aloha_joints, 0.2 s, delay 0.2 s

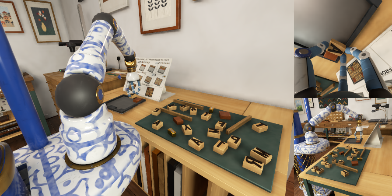R joints -44 50 -7 71 6 57 28, 507 375 59, 3 1 -100, 99 15 3, 36, tips 0 -49 146, 12 8 148, -12 8 148. Torso joints 499. Base. Camera -40 -371 372, 62 70 -36, 73 -68 -7
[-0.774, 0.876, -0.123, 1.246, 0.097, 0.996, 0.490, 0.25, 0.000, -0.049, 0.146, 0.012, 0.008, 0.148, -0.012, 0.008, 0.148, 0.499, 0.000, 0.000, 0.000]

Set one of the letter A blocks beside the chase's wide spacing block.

[-0.779, 0.905, -0.126, 1.262, 0.092, 0.942, 0.494, 0.15, 0.000, -0.042, 0.146, 0.012, 0.004, 0.148, -0.011, 0.004, 0.147, 0.499, 0.000, 0.000, 0.000]
